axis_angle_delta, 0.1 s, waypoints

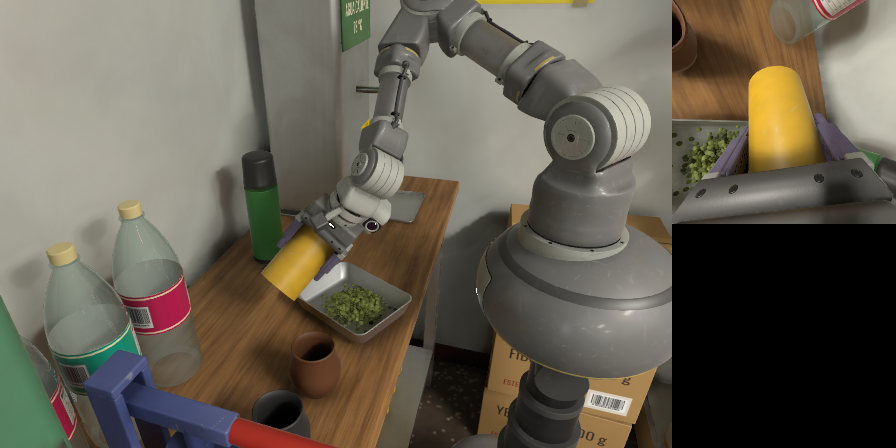R 481 105 150, 62 8 -78, 79 -7 61, 80. Camera 147 786 639, 32 -81 -49, -94 -34 -4

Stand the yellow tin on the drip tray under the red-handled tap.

position: -0.2 -2.4 -0.2; rotation: -0.81 0.11 0.57 5.8; gripper: 7.2
